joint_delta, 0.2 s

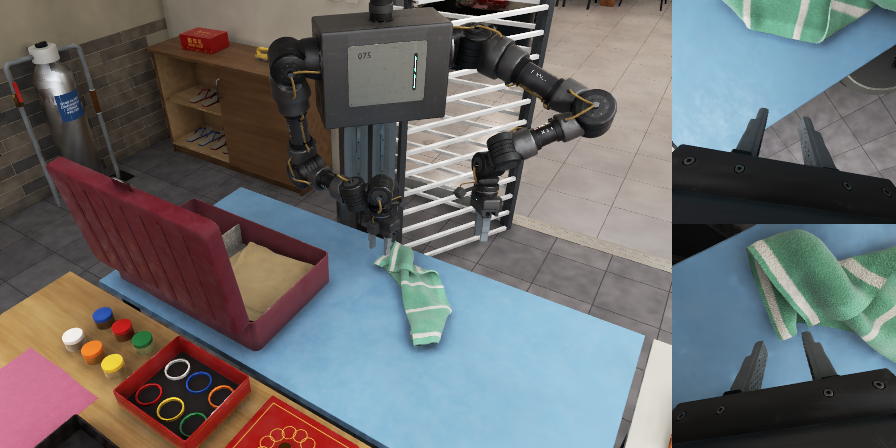R joints -13 -3 -32 111 -40 -105 -59, 235 -37 77, 0 0 -100, 78 63 0, 44. L joints 73 40 -121 133 -56 -52 76, 341 238 162, 26 -9 -96, -96 9 -27, 39. Torso joints 938. Base. Camera 1505 -364 1104, -80 12 -58, 17 98 -3

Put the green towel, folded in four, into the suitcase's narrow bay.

R518521480466521535589501 B500500500
